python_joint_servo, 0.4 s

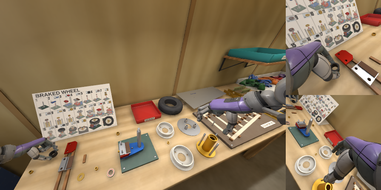R joints 69 82 -37 122 95 -64 -8, 421 -269 1069, 1 -1 -100, 72 70 0, 74, tips 15 2 124, 24 91 125, 6 91 125, -10 40 66. L joints 53 88 -71 80 161 -32 -54, 399 470 857, -1 -45 -89, -100 2 0, 14, tips 16 -26 124, 15 -66 126, 7 -44 64, -10 -42 57. Torso joints 464. Base. Head 1 33. Camera 160 2 1372, 84 2 -54, 2 -100 0
right.servo_j([1.202, 1.436, -0.650, 2.129, 1.658, -1.121, -0.137])
right.gripper.move(0.074)
right.move_thumb(0.015, 0.002, 0.124)
right.move_index(0.024, 0.091, 0.125)
right.move_middle(0.006, 0.091, 0.125)
right.move_ring(-0.010, 0.040, 0.066)
left.servo_j([0.927, 1.540, -1.238, 1.400, 2.811, -0.554, -0.949])
left.gripper.move(0.014)
left.move_thumb(0.016, -0.026, 0.124)
left.move_index(0.015, -0.066, 0.126)
left.move_middle(0.007, -0.044, 0.064)
left.move_ring(-0.010, -0.042, 0.057)
torso.move(0.464)
base.move(0.000, 0.000, 0.000)
head.move(0.020, 0.573)

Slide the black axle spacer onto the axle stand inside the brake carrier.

right.servo_j([1.201, 1.436, -0.650, 2.129, 1.658, -1.120, -0.137])
right.gripper.move(0.075)
left.servo_j([1.063, 1.493, -1.141, 1.526, 2.341, -0.580, -0.473])
left.gripper.move(0.000)
left.move_thumb(0.016, -0.034, 0.123)
left.move_index(0.016, -0.058, 0.124)
left.move_ring(-0.010, -0.043, 0.057)
head.move(0.022, 0.570)
